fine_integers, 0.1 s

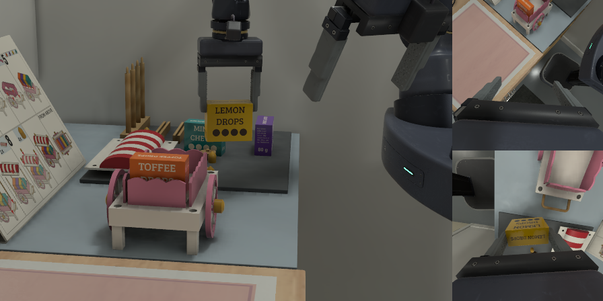R 449 -153 168, 0 0 -100, 100 8 0, 82. L 357 404 314, 22 -41 -89, -88 -47 0, 110. Base. Camera 546 1111 444, -7 -96 -28, -100 7 2
44898,-15310,16769,-21255,-23087,-6,8180,35660,40402,31448,24296,-14549,5989,11000,0,0,0

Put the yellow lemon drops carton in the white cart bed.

47690,-11159,18202,-22173,-22267,-6,7192,35647,40397,31452,24293,-14550,5988,11000,6,6,1
